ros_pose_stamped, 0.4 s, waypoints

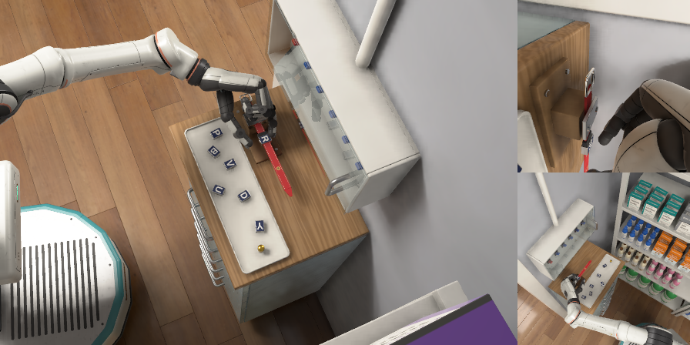R 790 124 76, 25 -83 -49, 96 27 3, 22, tips 20 36 177, 22 97 178, 9 61 99, -14 59 84, -31 57 77. Base. Camera 652 -423 1361, 9 33 -94, 99 -16 4
pose: {position: {x: 0.7903, y: 0.1242, z: 0.0764}, orientation: {x: 0.527, y: 0.684, z: -0.293, w: 0.411}}
gripper: {position: 0.0218}
thumb: {thumb_x: 0.0201, thumb_y: 0.0359, thumb_z: 0.1768}
index: {index_x: 0.0216, index_y: 0.0970, index_z: 0.1782}
middle: {middle_x: 0.0092, middle_y: 0.0610, middle_z: 0.0986}
ring: {ring_x: -0.0145, ring_y: 0.0589, ring_z: 0.0845}
little: {little_x: -0.0314, little_y: 0.0570, little_z: 0.0774}
base: {forward: 0.0000, left: 0.0000, turn_left: 0.000}

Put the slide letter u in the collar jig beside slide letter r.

pose: {position: {x: 0.7103, y: 0.0883, z: 0.0814}, orientation: {x: 0.501, y: 0.702, z: -0.279, w: 0.422}}
gripper: {position: 0.0222}
thumb: {thumb_x: 0.0203, thumb_y: 0.0361, thumb_z: 0.1769}
index: {index_x: 0.0213, index_y: 0.0970, index_z: 0.1781}
middle: {middle_x: 0.0091, middle_y: 0.0609, middle_z: 0.1034}
ring: {ring_x: -0.0144, ring_y: 0.0581, ring_z: 0.0921}
little: {little_x: -0.0303, little_y: 0.0568, little_z: 0.0809}
base: {forward: 0.0001, left: -0.0002, turn_left: 0.000}
